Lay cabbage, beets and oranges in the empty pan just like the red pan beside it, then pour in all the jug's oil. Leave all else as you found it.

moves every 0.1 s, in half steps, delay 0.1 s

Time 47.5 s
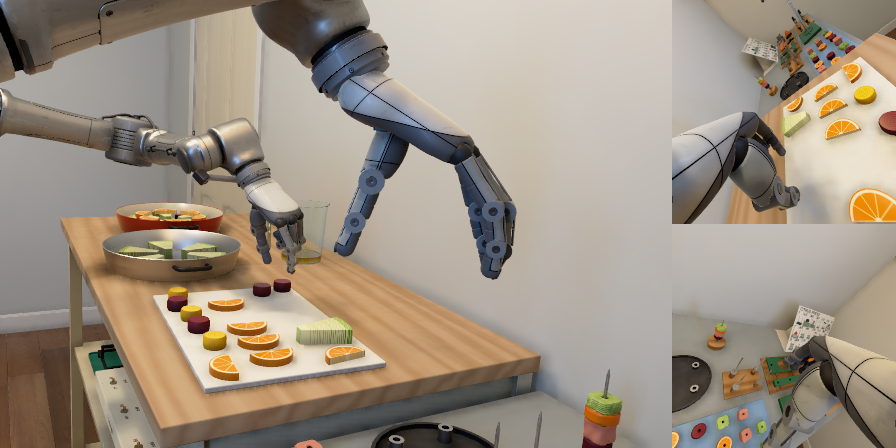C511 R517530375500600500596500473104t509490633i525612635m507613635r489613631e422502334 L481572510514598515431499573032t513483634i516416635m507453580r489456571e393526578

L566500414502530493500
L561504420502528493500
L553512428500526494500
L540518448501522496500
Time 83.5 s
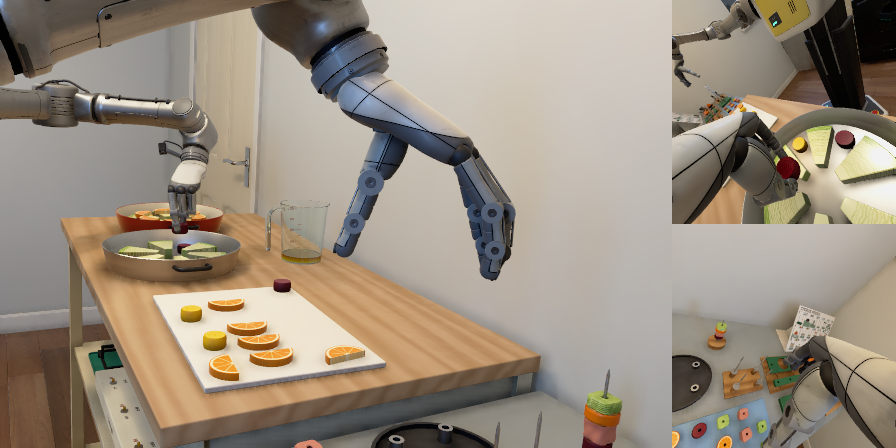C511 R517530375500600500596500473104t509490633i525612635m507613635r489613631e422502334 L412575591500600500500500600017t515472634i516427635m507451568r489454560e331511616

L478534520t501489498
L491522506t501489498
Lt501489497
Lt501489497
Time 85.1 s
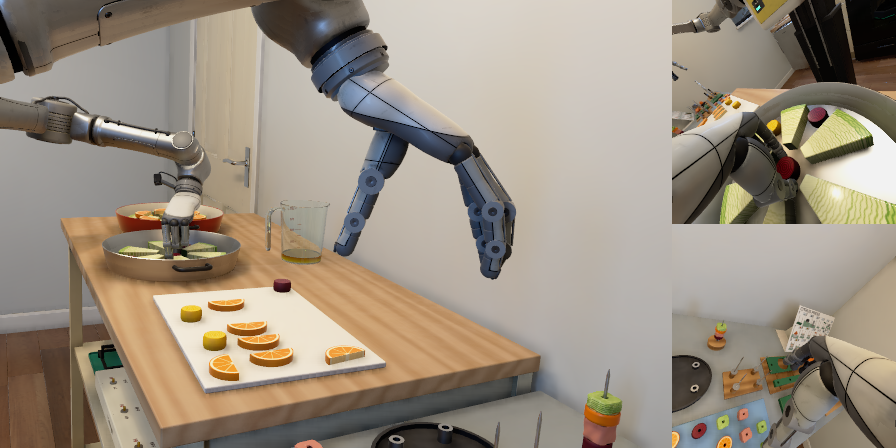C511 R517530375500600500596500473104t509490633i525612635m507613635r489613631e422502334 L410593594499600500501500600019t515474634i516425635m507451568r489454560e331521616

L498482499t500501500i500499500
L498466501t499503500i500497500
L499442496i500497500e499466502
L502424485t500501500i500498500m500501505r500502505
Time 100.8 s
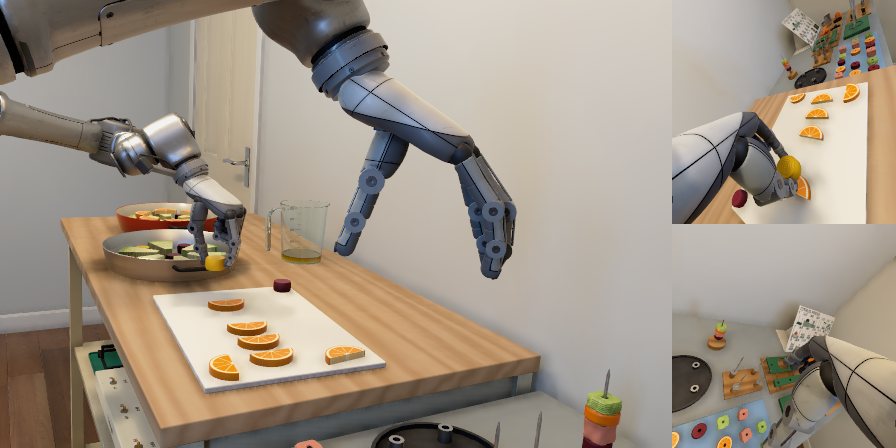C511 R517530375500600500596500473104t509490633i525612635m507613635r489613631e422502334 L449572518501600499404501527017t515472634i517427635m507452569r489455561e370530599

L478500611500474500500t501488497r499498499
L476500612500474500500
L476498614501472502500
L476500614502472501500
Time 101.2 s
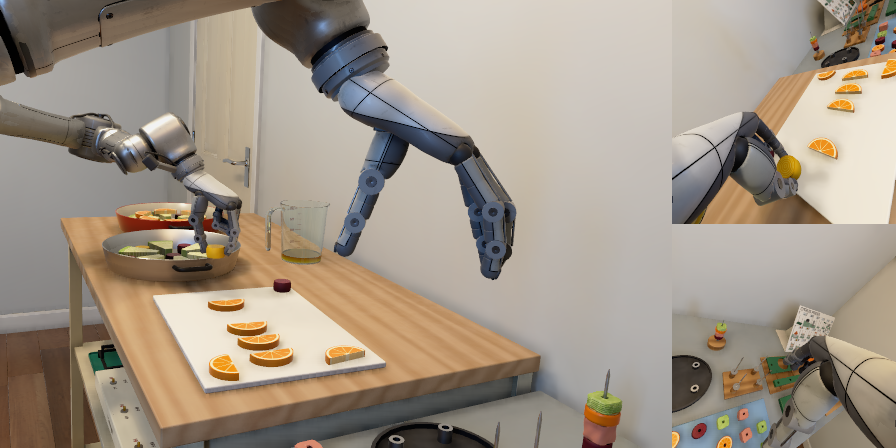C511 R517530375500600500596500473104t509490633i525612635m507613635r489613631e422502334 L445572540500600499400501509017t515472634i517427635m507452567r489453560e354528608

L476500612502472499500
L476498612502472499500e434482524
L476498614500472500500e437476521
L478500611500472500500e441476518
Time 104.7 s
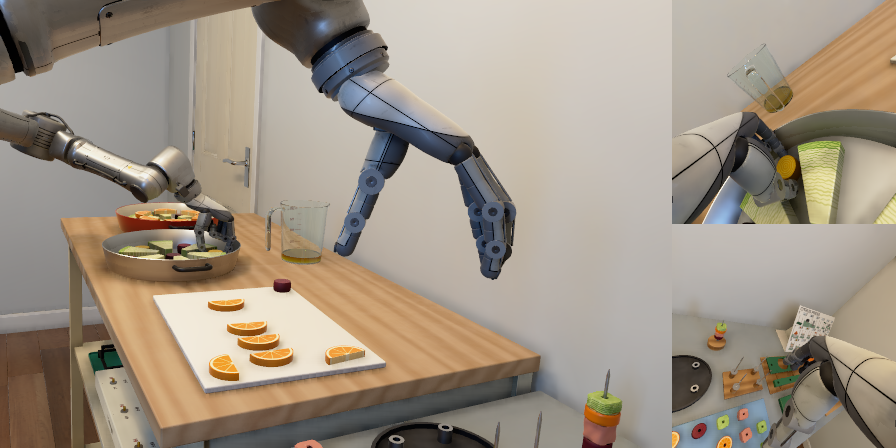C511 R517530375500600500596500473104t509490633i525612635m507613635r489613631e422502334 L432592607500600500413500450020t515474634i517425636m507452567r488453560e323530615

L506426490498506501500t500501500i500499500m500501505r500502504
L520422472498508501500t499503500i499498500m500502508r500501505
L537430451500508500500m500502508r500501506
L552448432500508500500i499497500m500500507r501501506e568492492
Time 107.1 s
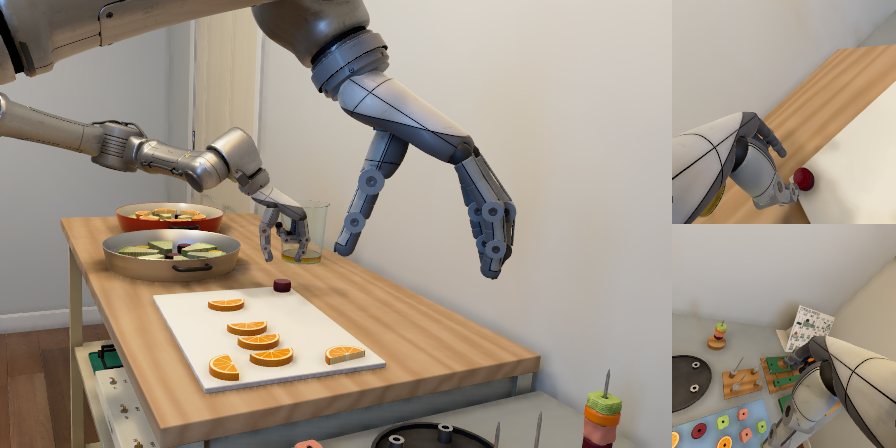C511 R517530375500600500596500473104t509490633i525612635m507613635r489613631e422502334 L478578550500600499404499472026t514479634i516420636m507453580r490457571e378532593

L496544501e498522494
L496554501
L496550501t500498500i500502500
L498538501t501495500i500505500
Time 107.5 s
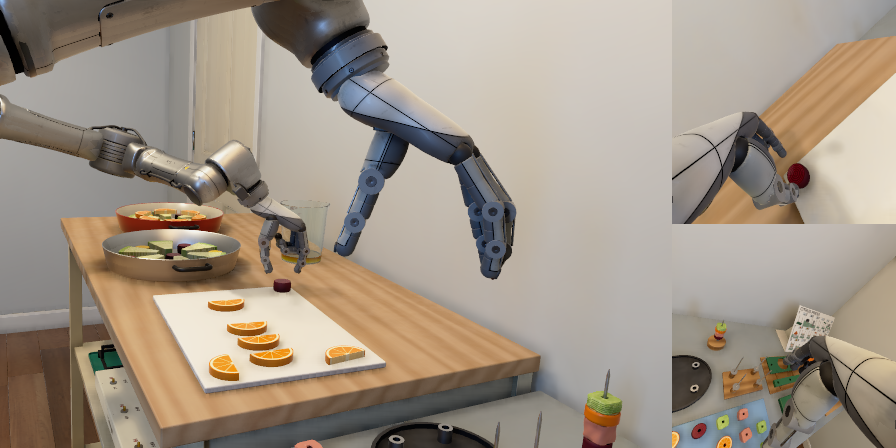C511 R517530375500600500596500473104t509490633i525612635m507613635r489613631e422502334 L478586550500600500404500472026t514479634i516420636m507453580r490457571e377537592

L498526501i500505500
L496514501t501495500i500505500
L496506501t501496500i500506500
Lt501496500
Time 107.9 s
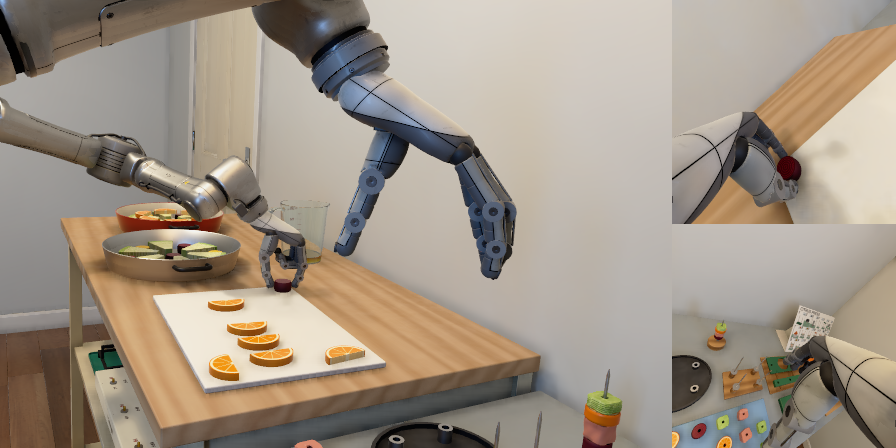C511 R517530375500600500596500473104t509490633i525612635m507613635r489613631e422502334 L478591550500600500404500472019t515474634i516425636m507453580r490457571e377539591

L498496501t500498499i500503499
L498482501t500494498i501507498m500500498r500500498
L496464501500502500500t501489497i502511497m500500496r500500497
L491438504500512500500t501489497r500500497
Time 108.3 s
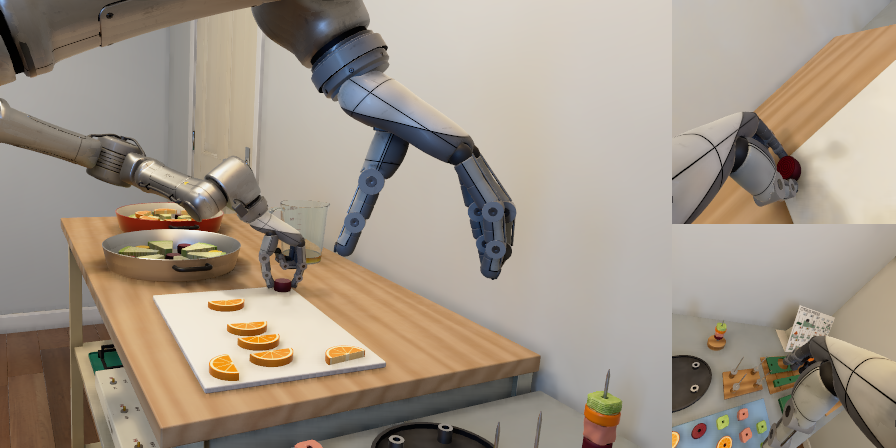C511 R517530375500600500596500473104t509490633i525612635m507613635r489613631e422502334 L478589550500600500404500472017t515473634i516427635m507453579r490457570e377538592

L480422511500524500500t500489498m500500497r500500497e487444530
L458422528500532500500t501489498i501511497m500500497r500500497e463438547
L433434545500536500500t501490498m500500497r500500497
L416458557500540500500t501489498m500500497r500500497
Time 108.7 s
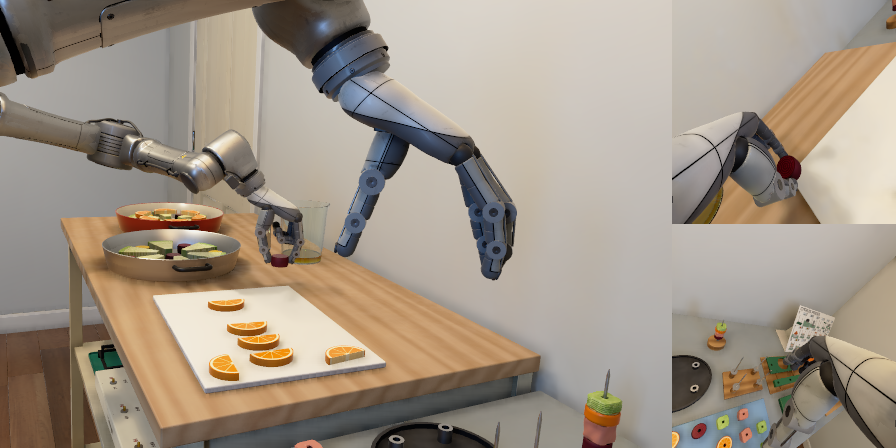C511 R517530375500600500596500473104t509490633i525612635m507613635r489613631e422502334 L474577552500600501401501485017t515472634i517427635m507453575r490457567e373529598

L407480564498540501500t501489498m500500497r500499497
L404492567499540502500t501489498m500500497r500499497
L404498567499540502500t501489498i501510498m500500497r500499497
L404502567500540500500t501489498m500500497
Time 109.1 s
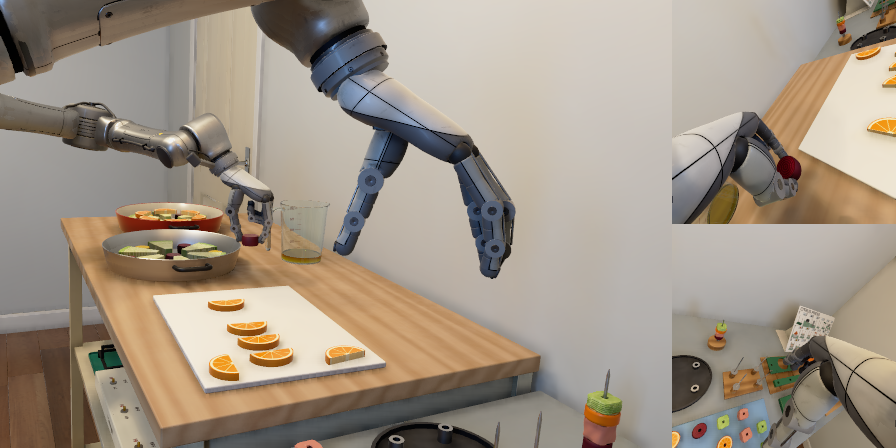C511 R517530375500600500596500473104t509490633i525612635m507613635r489613631e422502334 L456571564501600501401501513017t515473634i517427635m507453572r490456563e352522610

L405510564498538501500t501489498m500499497r500499498e402454528
L416520557499534502500t500489497e420466517
L432532547499530502500t500489497r499498499e443480511
L456538530501524502500t500489497
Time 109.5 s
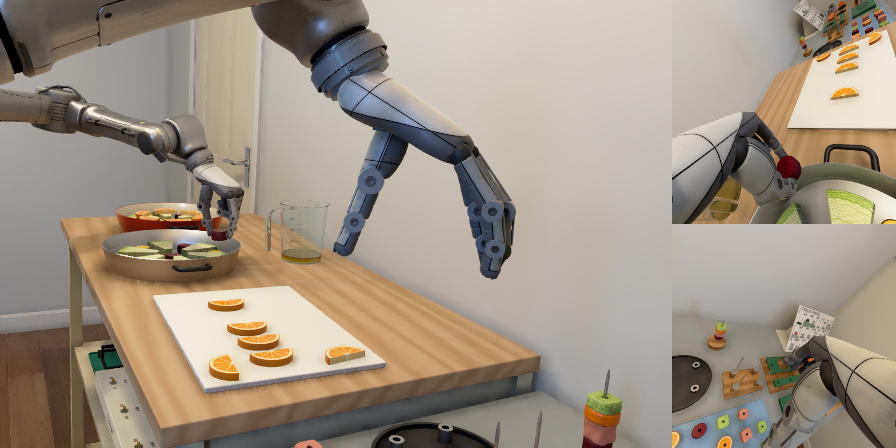C511 R517530375500600500596500473104t509490633i525612635m507613635r489613631e422501334 L437574578501600500409501541017t515472634i516427635m507452568r489455560e329513617

L475538517501516502500t500490498
L491518506500510500500t500490498
Lt500490498
Lt500489497
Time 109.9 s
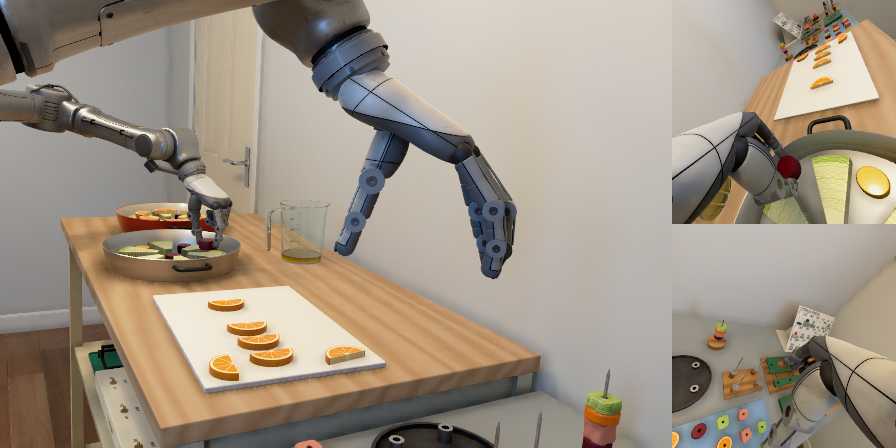C511 R517530375500600500596500473104t509490633i525612635m507613635r489613631e422502334 L433580581501600500414501551017t515472634i516427635m507452568r489453560e327514617

Lt500489497
L498502501t500489497
L498524501499498502500t500490498
L498546501t500490498
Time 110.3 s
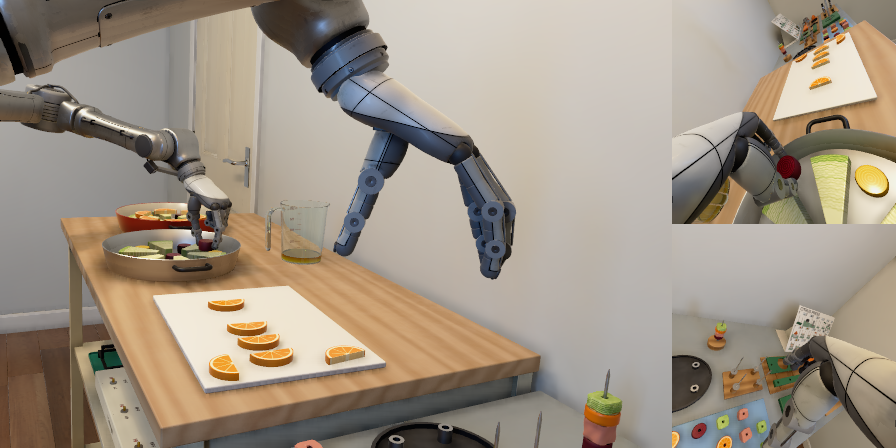C511 R517530375500600500596500473104t509490633i525612635m507613635r489613631e422502334 L432580581501600500414500551017t515472634i516427635m507452568r489453560e327514617

L498552501t500490498
L496544501t500489498
L496530499t500489498
L496518499t500492498i501508498
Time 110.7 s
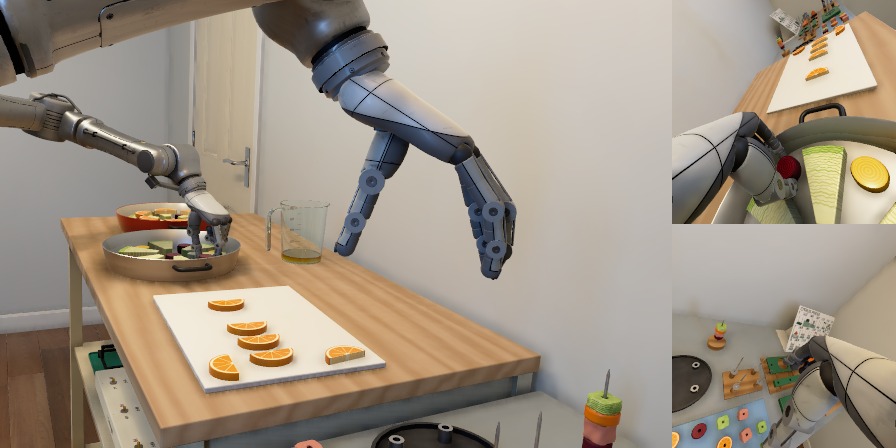C511 R517530375500600500596500473104t509490633i525612635m507613635r489613631e422502334 L432591581499600500413500550017t515472634i516427635m507452568r489453560e329520616

L498510501t500497499i500503499
Lt500501500i500499500
hold
L496494501t500501500i500499500
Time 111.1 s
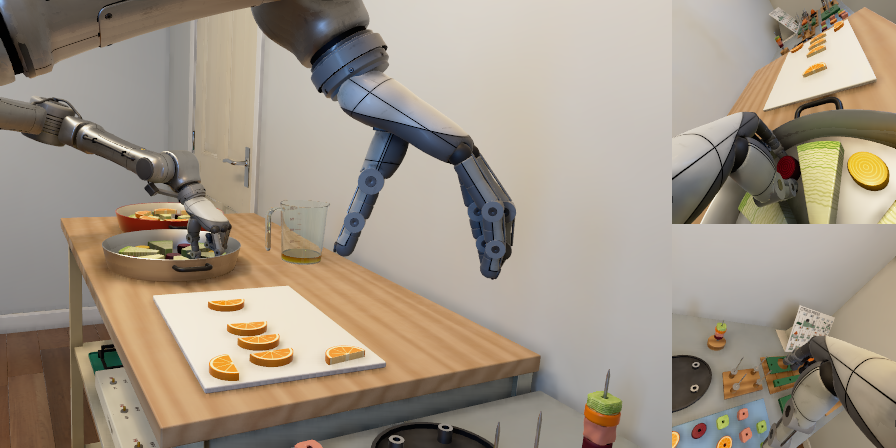C511 R517530375500600500596500473104t509490633i525612635m507613635r489613631e422502334 L432593581500600500413500550019t515474634i516426635m507452568r489453560e329521616

L496480501t500501500i500499500
L498464501500502500500t499503500i500497500
L500440494500508500500i500497500m500501502r500501502
L504422482500516500500t500501500i500498500m500501506r500502505
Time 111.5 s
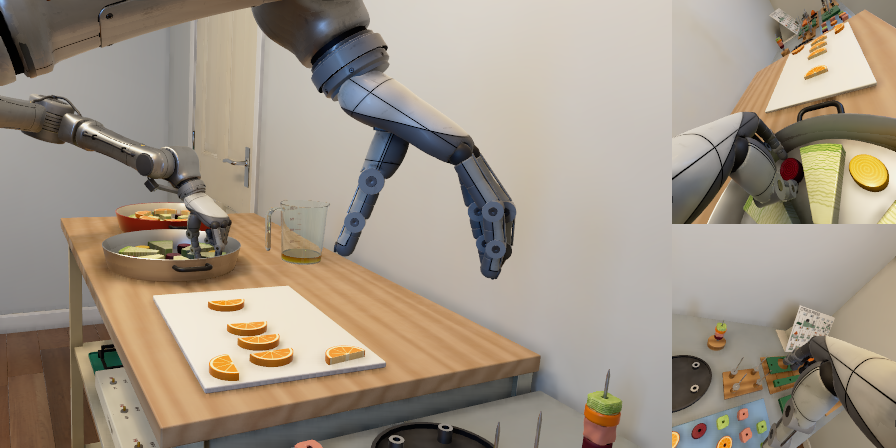C511 R517530375500600500596500473104t509490633i525612635m507613635r489613631e422502334 L432588581499600500414500551022t514476634i516423635m507452568r489453560e329518616

L513418457500520500500t500502500i500498500m500502508r500501506
L525430429500522500500i500498500m500501508r500501506e554474492
L533454406500524500500m499500506r501501506e571488487
L535478398500526500500m499499504e580500483
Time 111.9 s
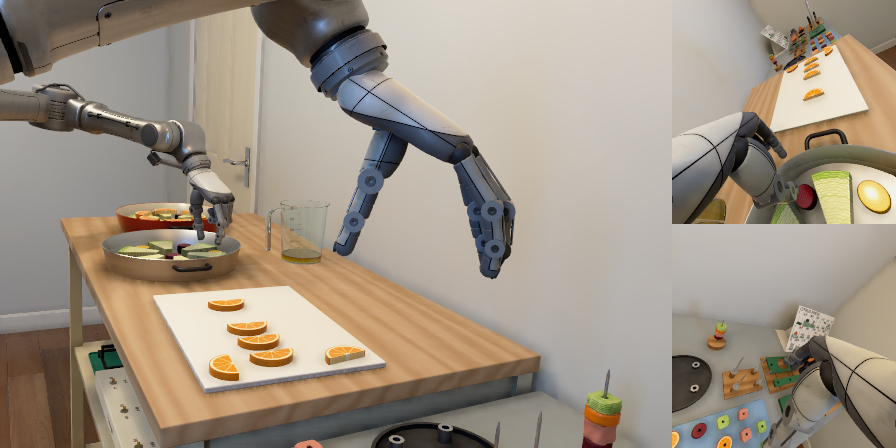C511 R517530375500600500596500473104t509490633i525612635m507613635r489613631e422501334 L436573570500600500422500563024t514478634i516421635m507454577r489455567e337512615

Re503496503 L536496393498526501500r500501503
L538494393498524501500m500500502
L535496391500524500500
L533502390500524500500
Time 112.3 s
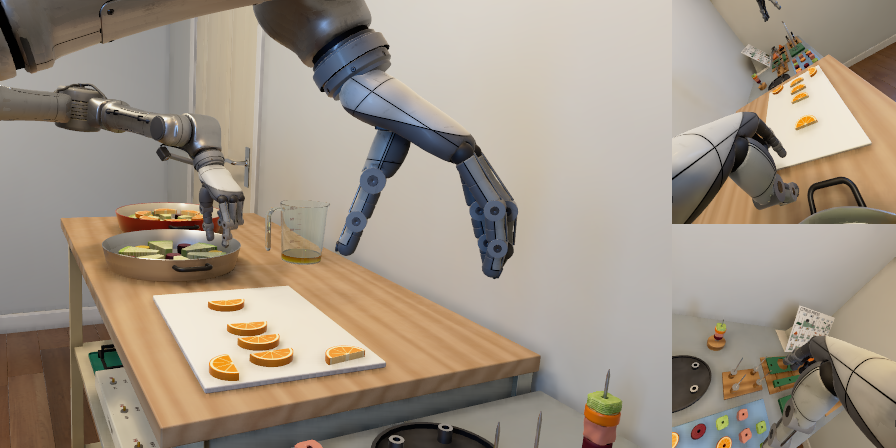C511 R517530375500600500596500473104t509490633i525612635m507613635r489613631e422501334 L444571551499600500433500574025t514478634i516420635m506453579r489456571e351513612

L537498391499524498500
L536504395498522499500
L533514406498522499500
L525524421499520498500
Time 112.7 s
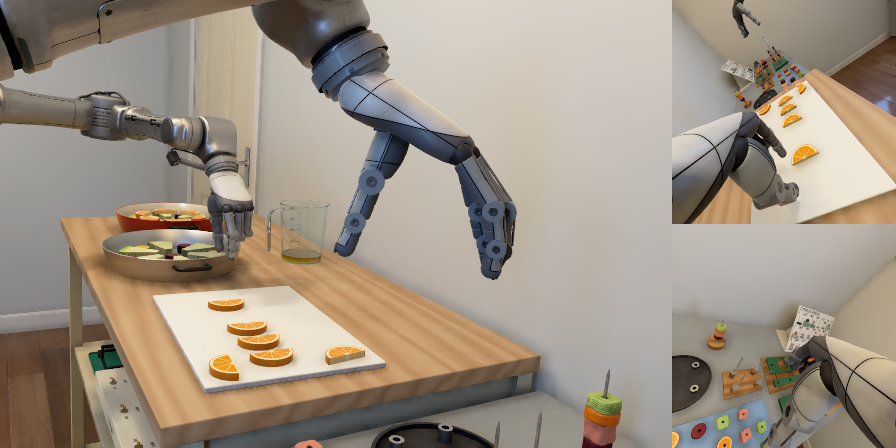C511 R517530375500600500596500473104t509490633i525612635m507613635r489613631e422501334 L453572526499600500448500585025t514478634i516420635m507453580r489456571e373518600

L513530449499514498500
L505530474499508498500
L500520492499504498500
hold
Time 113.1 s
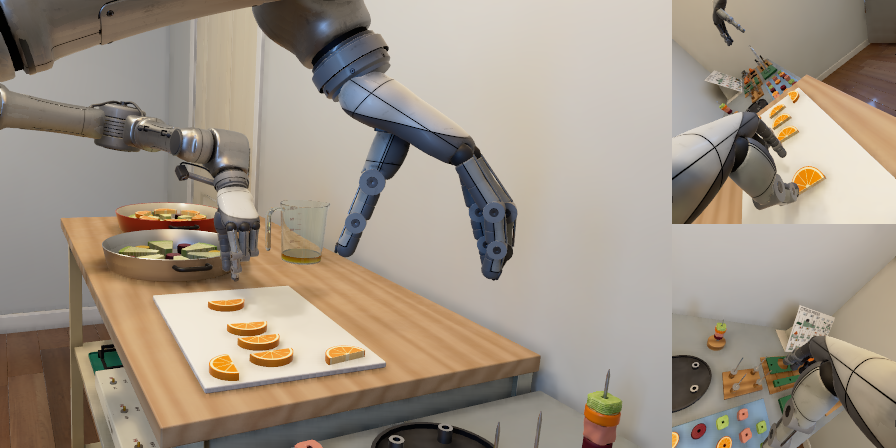C511 R517530375500600500596500473104t509490633i525612635m507613635r489613631e422501334 L456579517499600500456500590025t514478634i516420635m507453580r489456571e378522595

hold
hold
L496518501
L494540500500502500500
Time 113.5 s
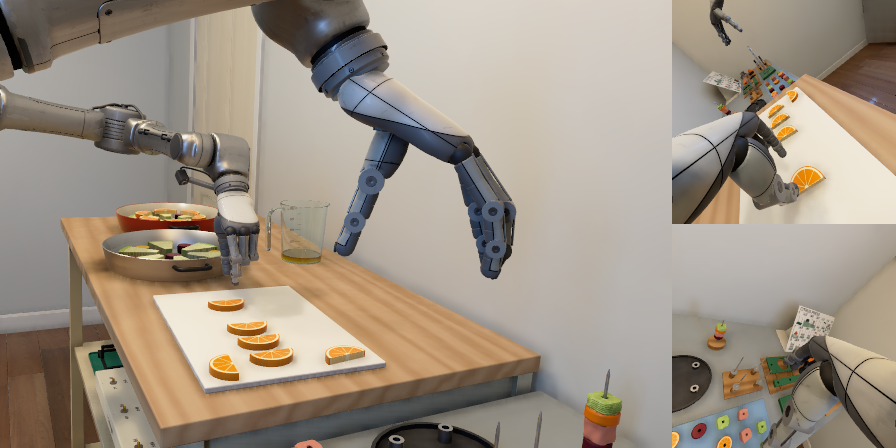C511 R517530375500600500596500473104t509490633i525612635m507613635r489613631e422501334 L456580517500600500456500590025t514478634i516420635m507453580r489456571e378523595

L494552500
L496550501t500499500i500502500
L499538502t501495500i500505500
L496526501
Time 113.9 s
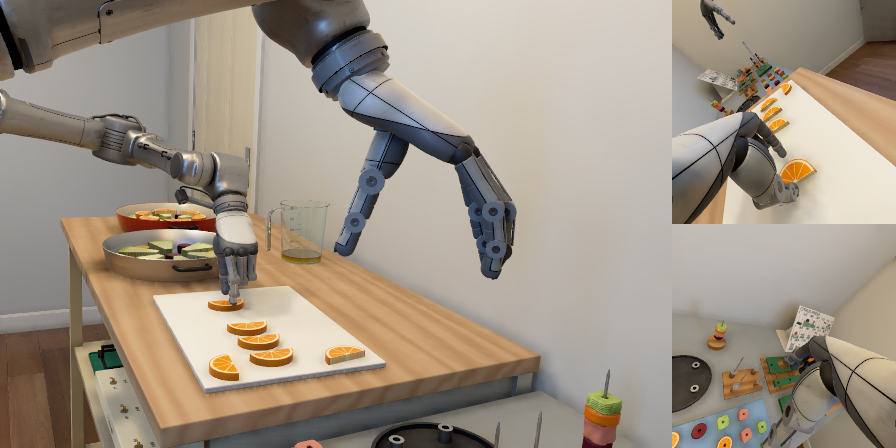C511 R517530375500600500596500473104t509490633i525612635m507613635r489613631e422501334 L456590517499600500457500590023t514477634i516421635m507453580r489456571e378529594

L496514499i500505500
Lt501497500i500505500
Lt501497500i500505500
L499498502t500499500i500502500
L499486502t500495499i501506498m500500498r500500499
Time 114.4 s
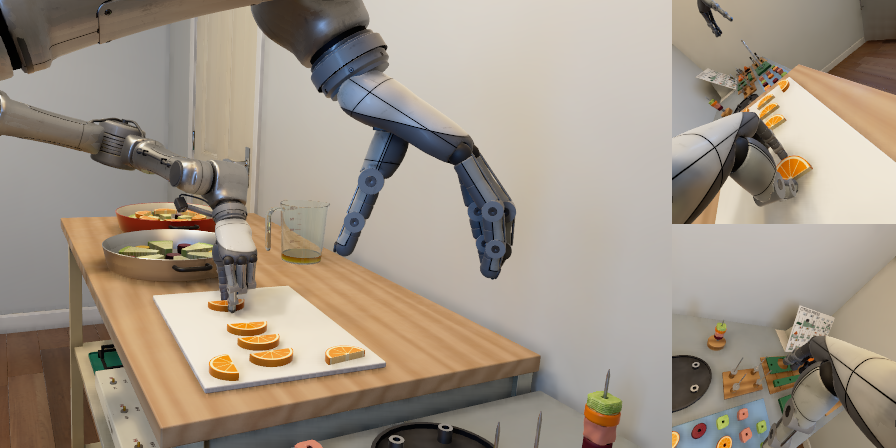C511 R517530375500600500596500473104t509490633i525612635m507613635r489613631e422501334 L455592516500600500457500590018t515473634i516425636m507453580r489456571e378530593

L497466503t500491498i501510497m500500496r500500497e505476503
L493438506t500489497i501511497e501460510
L489420513500498500500t501488498m500500497r500500497e494450516
L475420540500496500500t500489498i501510498m500500497r500500497
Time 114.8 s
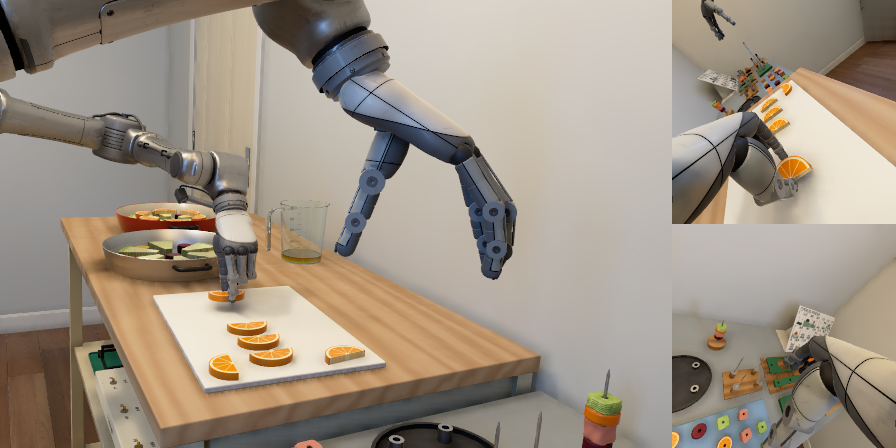C511 R517530375500600500596500473104t509490633i525612635m507613635r489613631e422501334 L455584517500600500457500590015t515472634i517427635m507453577r489456568e377523596

L459430565t500490498m500500497r500500497
L448454586498498501500t500490498m500500497r500499497
L443476596498498501500t500490498m500500497r500499497
L441492598501496502500t500490498m500500497r500499497
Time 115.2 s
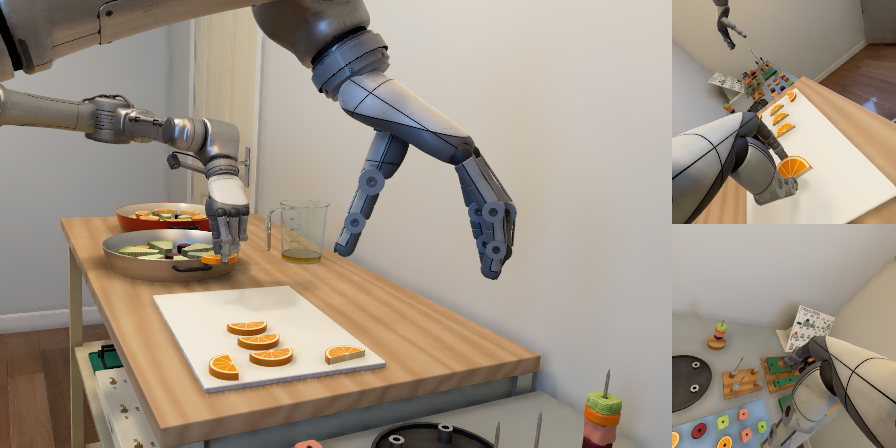C511 R517530375500600500596500473104t509490633i525612635m507613635r489613631e422501334 L449572528501600500455500589015t515471634i516427635m507453573r489456565e368517603

L441498598501496502500t500490497m500500497r500499497e419486538
L439500599t500490497m500500497e416484535
L440502601500498500500t500490497m500499498r500499498e413482531
L440504601501498502500t500490498m500499498r500499499
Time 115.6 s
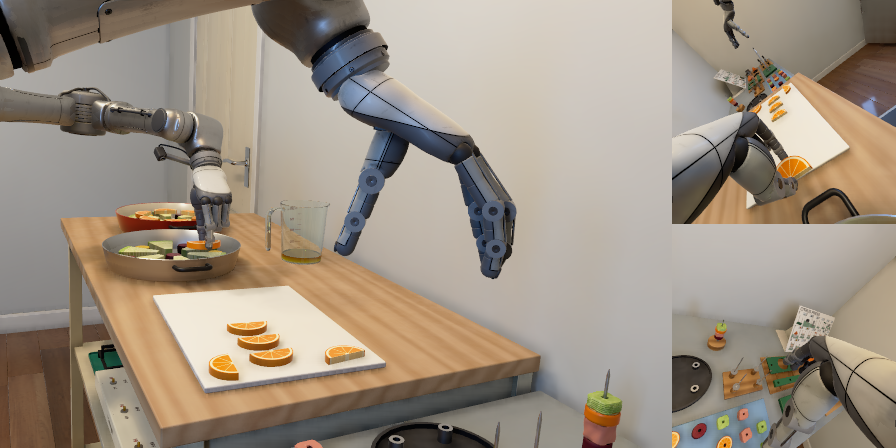C511 R517530375500600500596500473104t509490633i525612635m507613635r489613631e422501334 L437571548500600500453500588015t515471634i516427635m507453570r489455561e350514612

L441506598501496502500t500490498m500498499r500499499
L447512589t500490498
L455520574t500490498
L468528550501498502500t500490498
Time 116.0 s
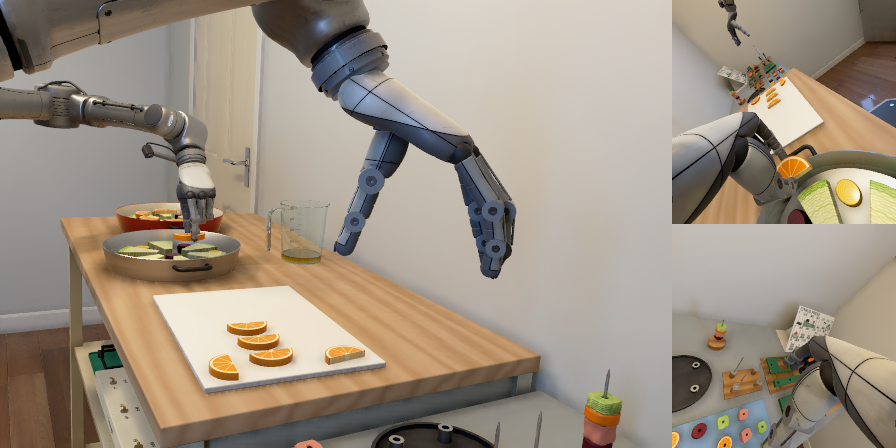C511 R517530375500600500596500473104t509490633i525612635m507613635r489613631e422502334 L426573568501600500451500587016t515471634i516427635m507451568r489454560e333512616

L482528527t500490498
L493520512t500490498
Lt500490498
Lt500490498
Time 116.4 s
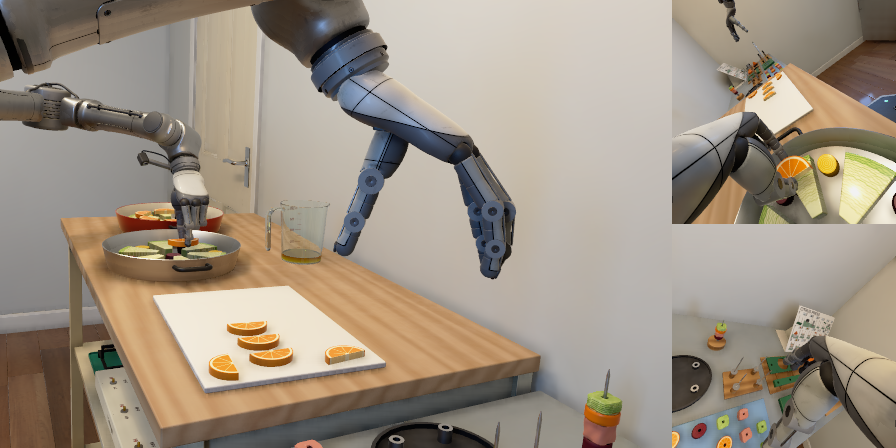C511 R517530375500600500596500473104t509490633i525612635m507613635r489613631e422502334 L422578575500600500451500587016t515472634i516427635m507451568r489454560e328514617

Lt500490498
L496500499t500490498
L494514500t500490498
L494530502499498498500t500490498
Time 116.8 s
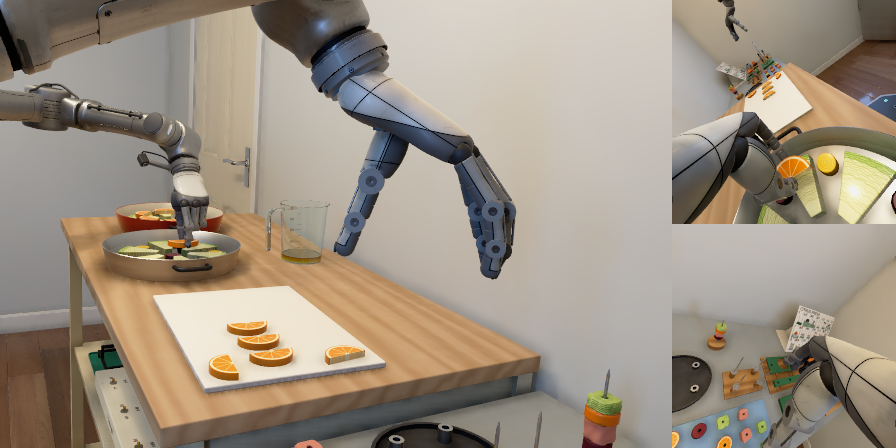C511 R517530375500600500596500473104t509490633i525612635m507613635r489613631e422502334 L421578575500600500451500587016t515472634i516427635m507451568r489454560e328514617

L494536502t500490497e504512499
L496532501t500490497e504510499
L498522501t500490497
L498512501t499492498i501508498
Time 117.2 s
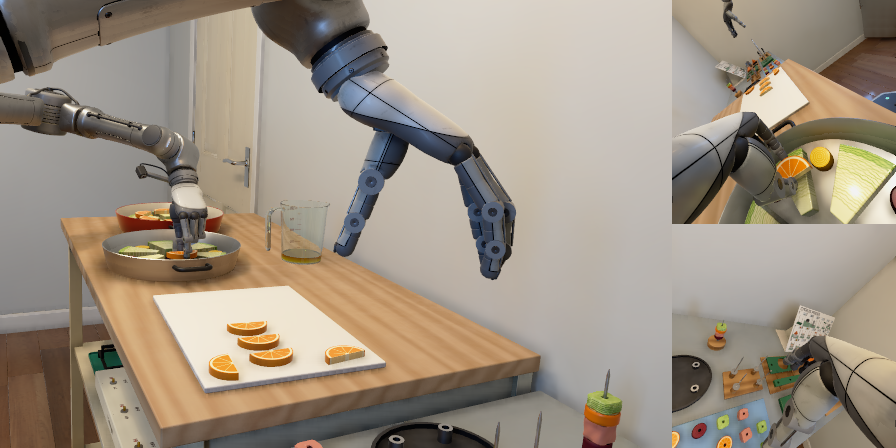C511 R517530375500600500596500473104t509490633i525612635m507613635r489613631e422501334 L421585575500600500450500587016t515471634i516427635m507451568r489454560e328516617

L496508501t500497500i501503500
Lt500501500i500499500
hold
L498494501t500501500i500499500
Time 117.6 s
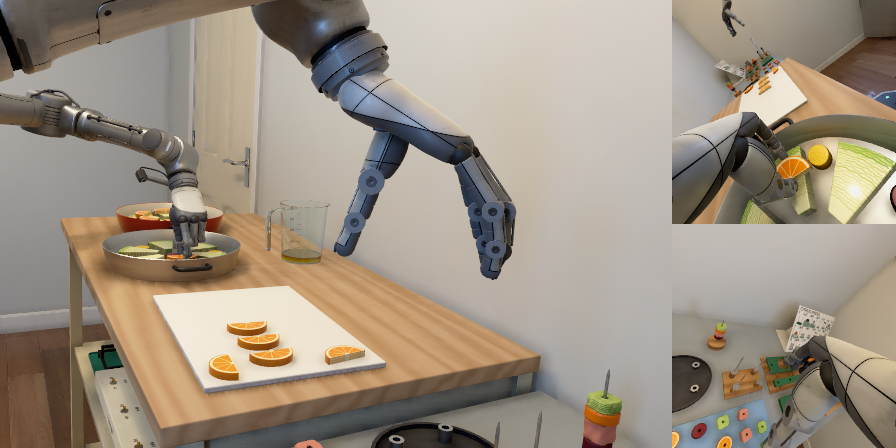C511 R517530375500600500596500473104t509490633i525612635m507613635r489613631e422502334 L421587575500600500450500587019t515473634i516426635m507451568r489454560e328517617

L498480501i500499500
L498464499t500503500i500497500
L505442486500502500500
L513430470500504500500t500501500i500499500m500500501r500501501
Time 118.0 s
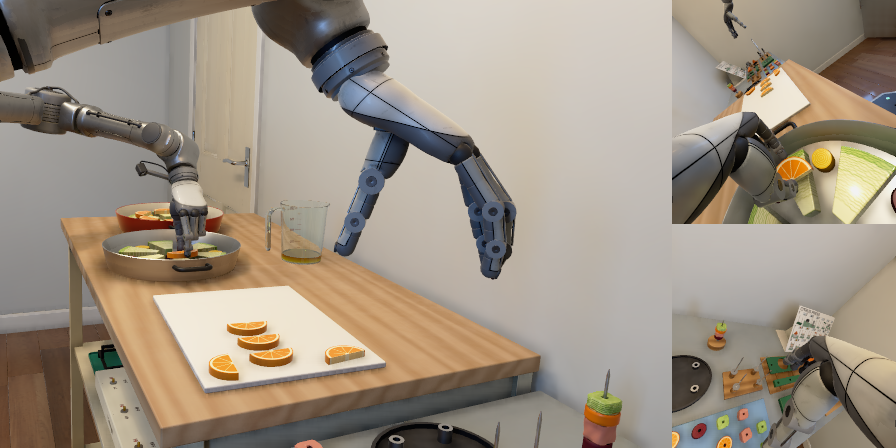C511 R517530375500600500596500473104t509490633i525612635m507613635r489613631e422502334 L421580574500600500450500587022t514475634i516423635m507451568r489454560e328514617

L530442440500504500500t500502500i500498500m500501506r500502505
L546462415500504500500t500502500i500498500m500502508r500501506
L554482399500504500500m500502508r500501506e587504483
L555492396500504500500m500500506r500501506
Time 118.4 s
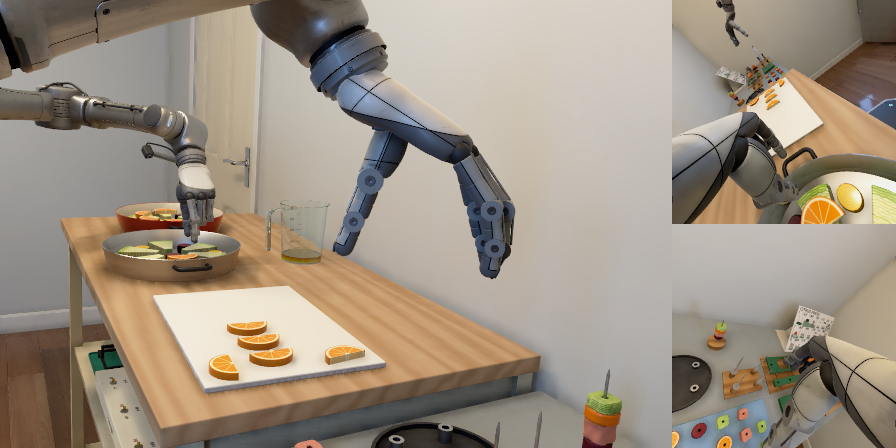C511 R517530375500600500596500473104t509490633i525612635m507613635r489613631e422502334 L430571559500600500453500588024t514477634i516421635m507453575r489455566e340513615

L553496397500504500500m500500504r500501505
L553496397499504498500
L553498397499504498500m500500502
L553500397498504499500
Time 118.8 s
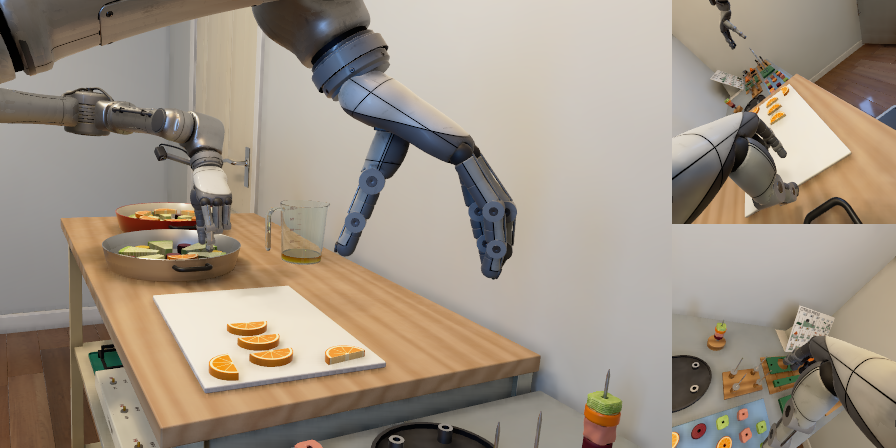C511 R517530375500600500596500473104t509490633i525612635m507613635r489613631e422502334 L440571540500600501455499589025t514478634i516421635m507453579r489456571e355515610

L553498397498504499500e591510447
L554498399499504498500e590504441
L554498399499504498500
L553500397499504498500
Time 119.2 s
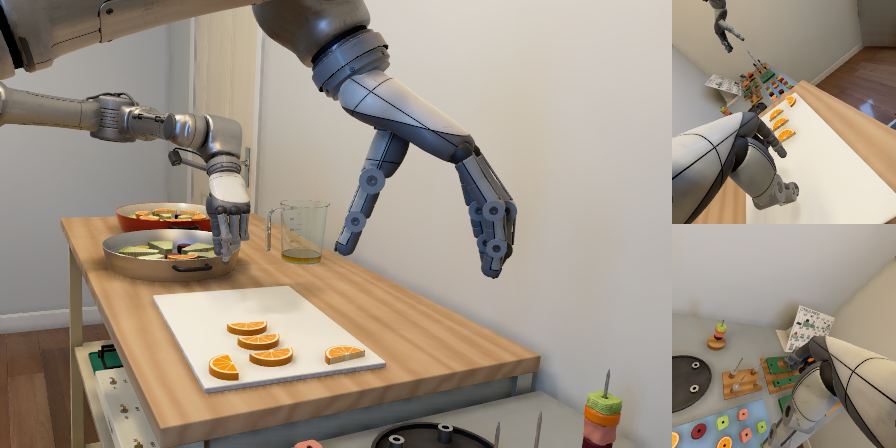C511 R517530375500600500596500473104t509490633i525612635m507613635r489613631e422501334 L452571519499600500458499591025t514478634i516421635m507453580r489456571e374516599

L553500397499504498500
L552504401499504496500
L547514411499504496500
L538524426e552516430
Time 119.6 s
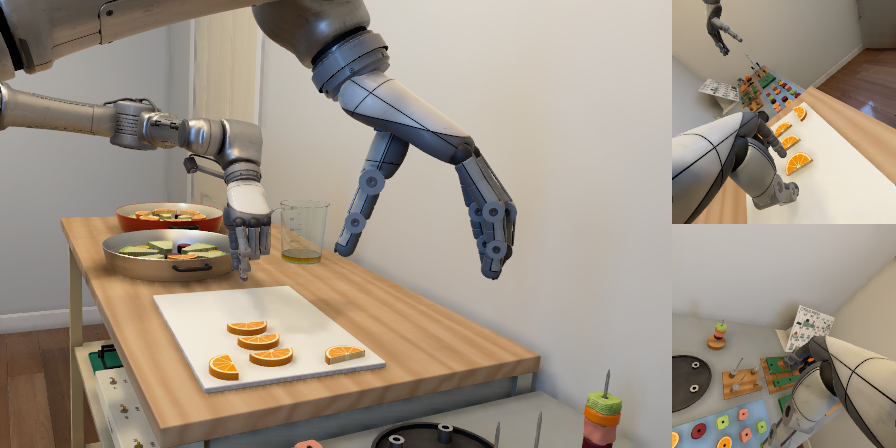C511 R517530375500600500596500473104t509490633i525612635m507613635r489613631e422501334 L464572498500600500461500592025t514478634i516421635m507453580r489456571e390519584

L525530452499502498500e534516450
L512532476e517518471
L504520493
L500506500
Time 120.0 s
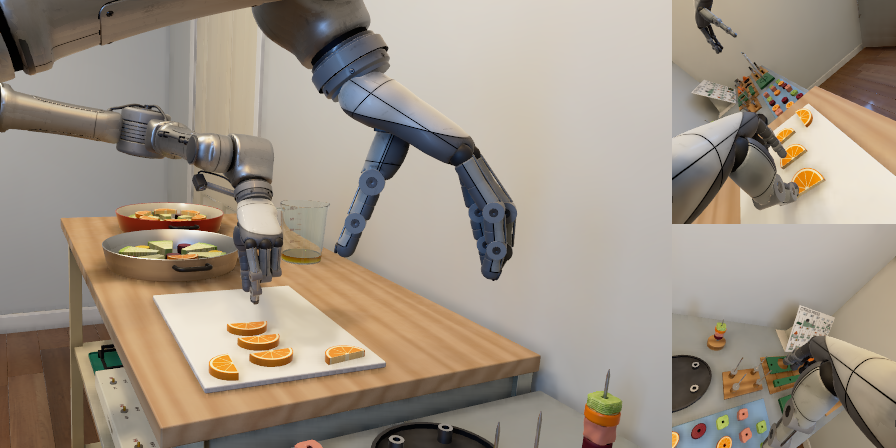C511 R517530375500600500596500473104t509490633i525612635m507613635r489613631e422501334 L469578488500600500462500593025t514478634i516421635m507453580r489456571e398522573

hold
hold
L497524503
L495548503500502500500
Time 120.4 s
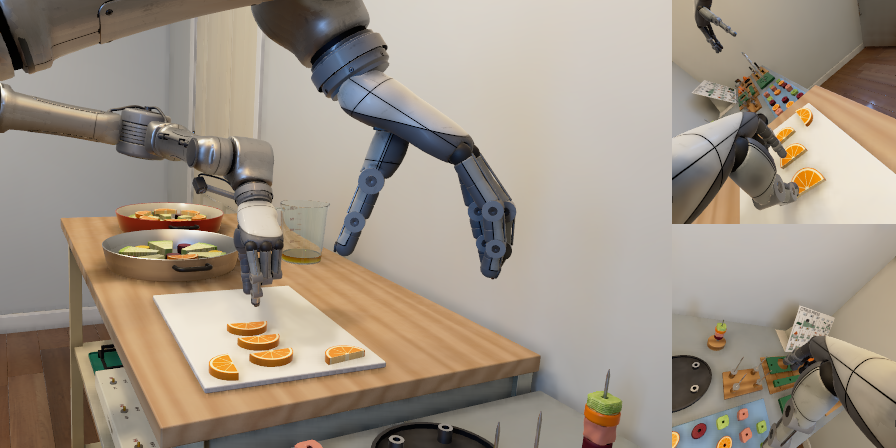C511 R517530375500600500596500473104t509490633i525612635m507613635r489613631e422501334 L469578488500600500462500593025t514478634i516421635m507453580r489456571e398522573

L495556503
L497548503t500499500i500502500
L498538501t501496500i500505500
L498526501
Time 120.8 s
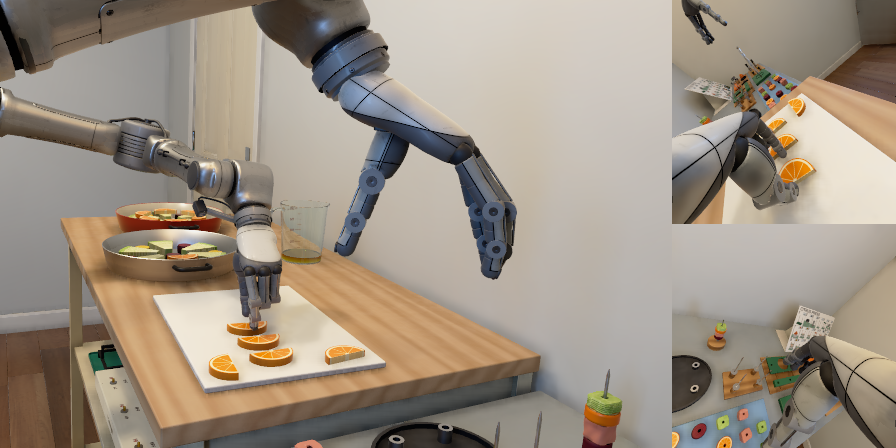C511 R517530375500600500596500473104t509490633i525612635m507613635r489613631e422501334 L469590489500600500463500593023t514477634i516422635m507453580r489456571e397530572

L496514501t501496500i500505500
L496506501t501497500i500505500
Li500505500
L497500503t500499500i500503499
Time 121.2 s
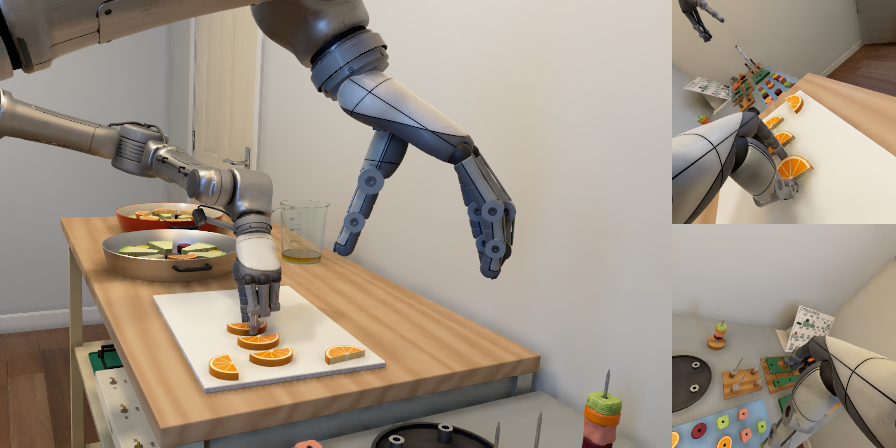C511 R517530375500600500596500473104t509490633i525612635m507613635r489613631e422501334 L469592489501600500463501593018t515474634i516426636m507453580r489456571e397531572

L497488503t500494499i501507498m500500498r500500499
L497468503500498500500t501490498i502510497m500500496r500500497
L495440505500490500500t501489498
L491420515500480500500t501488498i501510498m500500497r500500497e494454524
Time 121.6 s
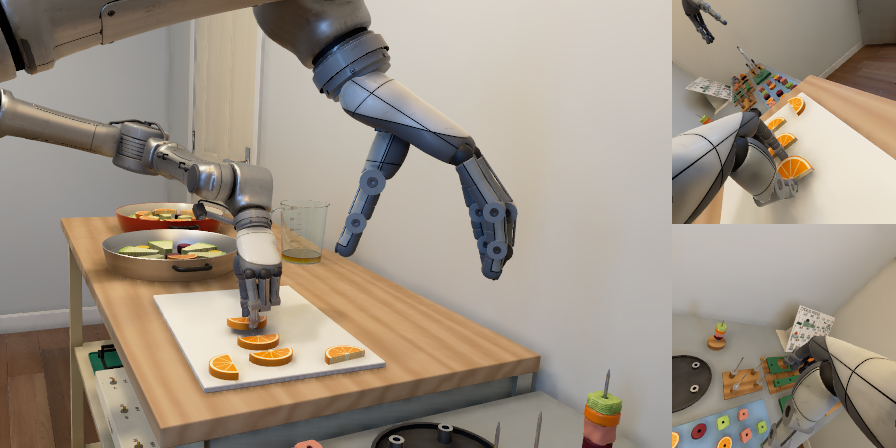C511 R517530375500600500596500473104t509490633i525612635m507613635r489613631e422501334 L469586489500600500460500592016t515473634i517428635m507453577r489456568e397528574

L482418540500474500500t501489498m500500497r500500497e482446542
L474430567500472500500t501490498m500500497e462458560
L468454591500470500500t500490498m500500497r500499497e444478571
L465476600500470500500t500490498m500500497r500499497e436488571
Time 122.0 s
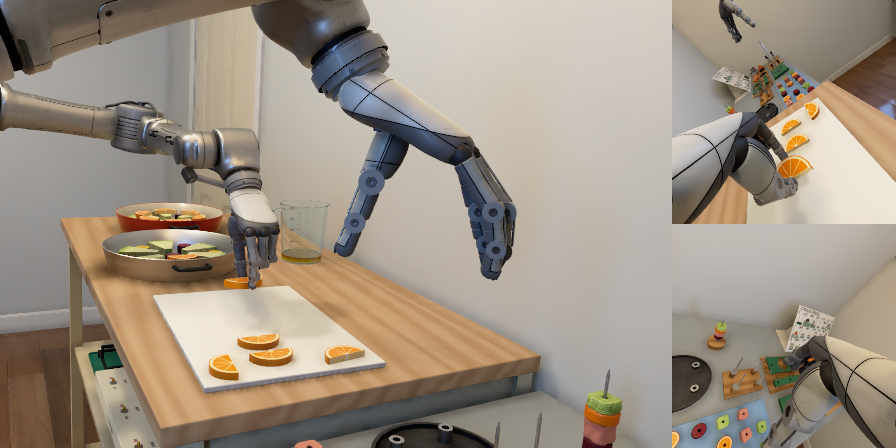C511 R517530375500600500596500473104t509490633i525612635m507613635r489613631e422501334 L465573501501600500443501582015t515472634i517428635m507453573r489456565e389519586

L462490605501470502500t500490498m500500497
L461496603501470502500t500490497m500500497r500499497
L461498603501470502500t500490497m500500497
L461500603500470500500t500490498m500499497r500499498
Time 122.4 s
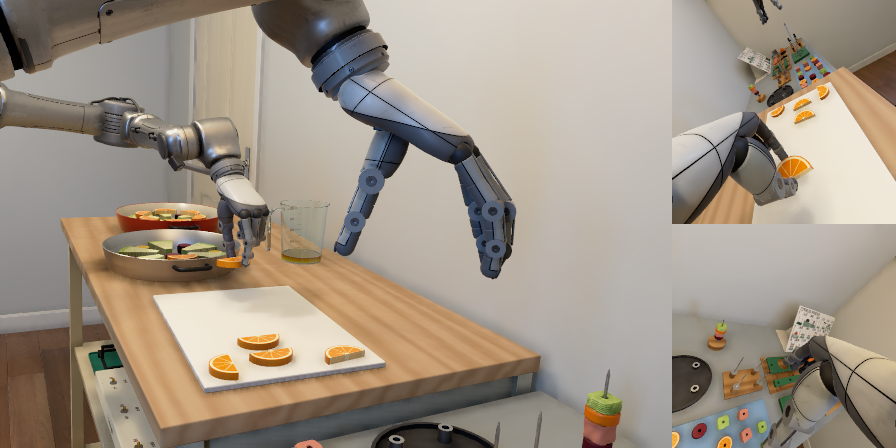C511 R517530375500600500596500473104t509490633i525612635m507613635r489613631e422501334 L457571523500600500427500568015t515472634i516428635m507453570r489454562e373519599

L462500605500470500500t500490498r500499499
L462500605500470500500t500490498m500499499r500499499
L462500605501470502500t500490498
L462500605501470502500t500490498
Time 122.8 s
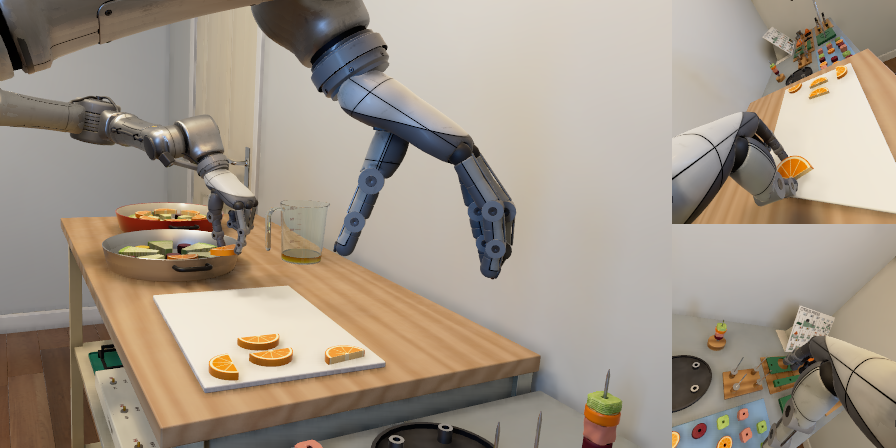C511 R517530375500600500596500473104t509490633i525612635m507613635r489613631e422501334 L451572542501600500415501553016t515472634i516428635m507452568r489453560e360519607

L464500605500470500500t500490498e427486528
L464498605500470500500t500490498e424480526
L462498605500470500500t500490498
L462500605500470500500t500490498
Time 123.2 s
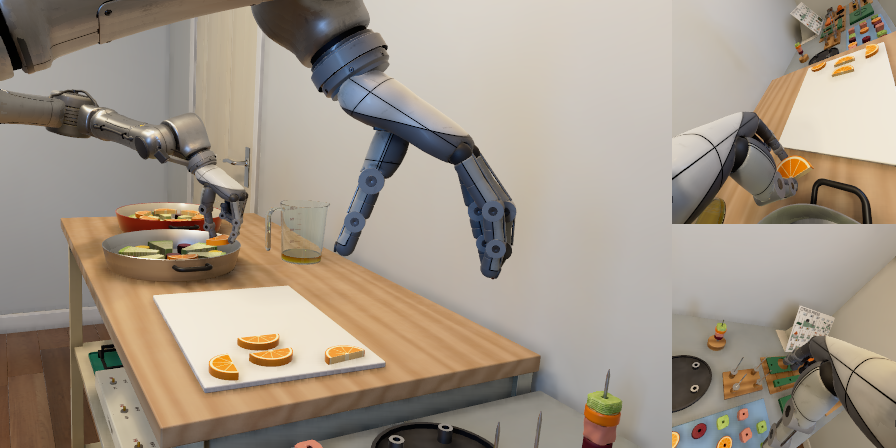C511 R517531375500600500596500473104t509490633i525612635m507613635r489613631e422502334 L442572566500600499405501531016t515472634i516428635m507452568r489453560e339516615

L462500605502470499500t500490498
L461506603501470502500t500490498
L465512594501472502500t500490498
L472520580500476500500t500490498
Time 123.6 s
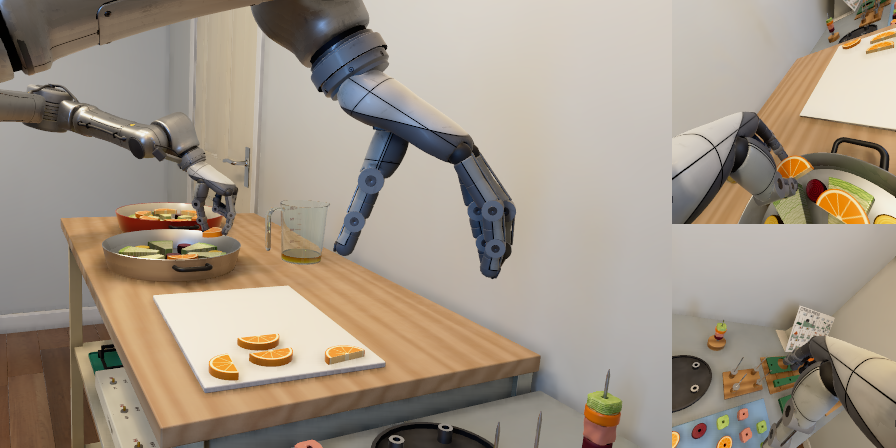C511 R517530375500600500596500473104t509490633i525612635m507613635r489613631e422502334 L436572584500600499401500513016t515472634i516428635m507452568r489453560e328514617

L481528553502482499500t500490498
L489530528502488499500t500490498
L494518510502494499500t500490498
Lt500490497
